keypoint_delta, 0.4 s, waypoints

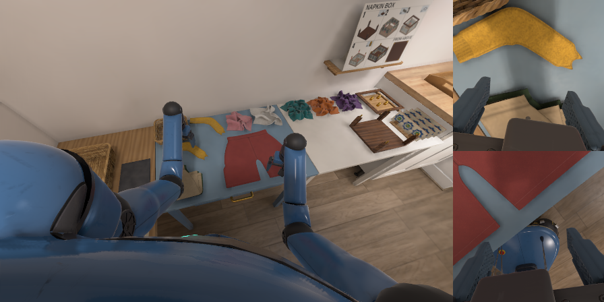R 254 710 363, 0 100 0, 96 0 -27, 94. L -225 697 522, 0 100 0, 96 0 -27, 94. Base. Camera 1617, 0 83 56, 100 0 0

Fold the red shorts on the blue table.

R501501501499500500499500500 L500501501501499500501499500 B557515497
